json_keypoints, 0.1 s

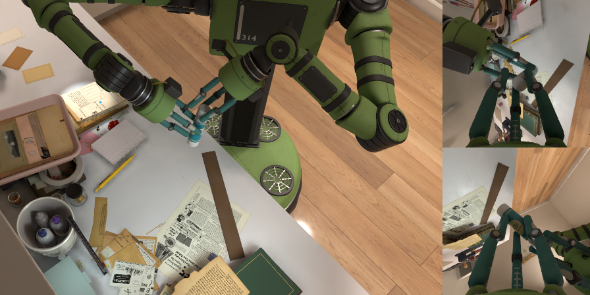R 341 -159 184, 0 67 -74, -97 18 17, 33. L 326 -139 238, 24 -67 -70, -82 25 -52, 33. Camera 907 -107 1024, -52 2 -85, -6 100 6
{"right": {"points": [341.5, -239.4, 272.4, 367.0, -163.3, 179.3, 315.7, -153.8, 188.1]}, "left": {"points": [298.1, -58.9, 322.2, 304.8, -132.5, 224.1, 348.0, -145.9, 251.2]}}

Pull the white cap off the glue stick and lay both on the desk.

{"right": {"points": [342.9, -240.8, 265.2, 352.6, -162.1, 174.7, 333.2, -158.4, 178.0]}, "left": {"points": [295.3, -56.7, 332.2, 315.0, -134.7, 242.6, 331.4, -139.8, 252.9]}}
